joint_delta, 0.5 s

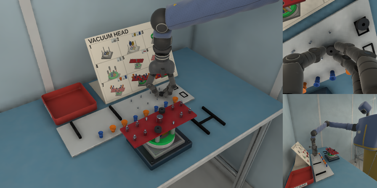R joints 106 28 -126 85 -65 16 -100, 876 -237 33, -1 -2 -100, -41 -91 3, 17, tips 0 -20 176, 15 20 178, -15 18 178. Torso joints 660. Base. Camera 101 261 755, 70 -35 -63, -45 -89 0

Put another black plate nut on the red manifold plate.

R499500500499501499499483t500509497i500494498m500494497 B500500500
